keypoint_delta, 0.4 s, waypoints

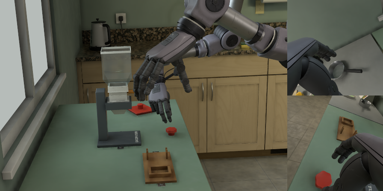R 79 580 1700, 26 96 -5, -17 0 -99, 62, tips 15 8 124, 24 86 125, 5 85 125, -11 40 66, -27 38 60. L 35 271 975, 0 100 0, 96 0 29, 96, tips 15 12 123, 26 -105 124, 5 -106 125, -16 -106 122, -40 -102 103. Base. Camera 660, -1 28 96, 100 4 0

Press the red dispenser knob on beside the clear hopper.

R505539499497500487501500511t501508500i500494500m500495500r500500499l500500500 L500500500 B500500500
